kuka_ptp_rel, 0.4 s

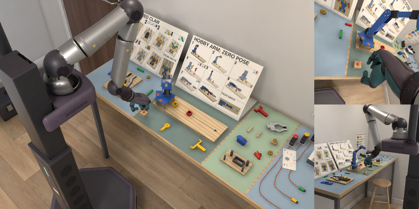R joints 18 69 -6 131 -1 -56 7, 356 -119 68, -2 0 -100, 91 -41 -1, 12, tips 17 28 106, 18 66 107, 6 43 74, -10 40 66, -21 39 59. Torso joints 863. Base. Camera -392 -955 1248, 50 48 -72, 67 -74 -3

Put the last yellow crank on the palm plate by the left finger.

PTP_REL {A1 11.12, A2 -0.82, A3 -10.68, A4 -10.53, A5 -48.82, A6 1.60, A7 -2.83}
GRIP(12.1)
